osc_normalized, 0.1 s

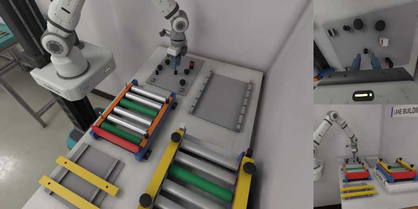R 500 279 925, 0 0 -100, 6 100 0, 30. Base. Camera 797 -386 1501, -34 53 -78, 86 51 -3

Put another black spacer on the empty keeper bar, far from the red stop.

[-0.006, -0.002, -0.048, 0.000, 0.000, 0.000, 0.46, 0.000, 0.000, 0.000]
